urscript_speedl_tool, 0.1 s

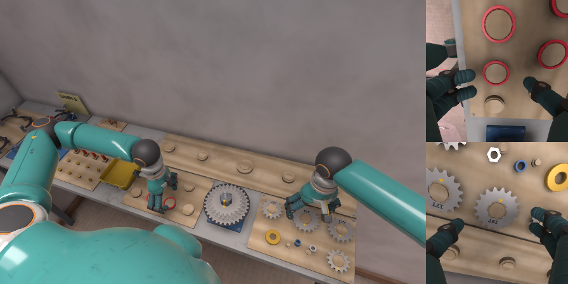R 204 688 327, -3 100 2, -100 -3 -1, 90, tips 0 -54 145, 12 53 147, -12 53 147. L -220 712 405, 0 100 -1, 36 0 93, 61, tips 0 44 144, 12 -34 135, -12 -33 134. Base. Camera 749, -8 74 66, 99 10 0

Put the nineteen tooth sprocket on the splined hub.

speedl(in_tool([0.000, 0.000, 0.000, 0.00, 0.00, 0.00]), a=5) # right
rq_move(73) # right
set_thumb([0.000, 0.000, 0.000]) # right
set_index([0.000, 0.000, 0.000]) # right
set_middle([0.000, 0.000, 0.000]) # right
speedl(in_tool([0.000, 0.000, 0.022, 0.05, 0.00, 0.00]), a=5) # left
rq_move(152) # left
set_thumb([0.000, -0.042, -0.045]) # left
set_index([0.000, 0.000, 0.000]) # left
set_middle([0.000, 0.000, 0.000]) # left
set_base([0.000, 0.000, 0.00])
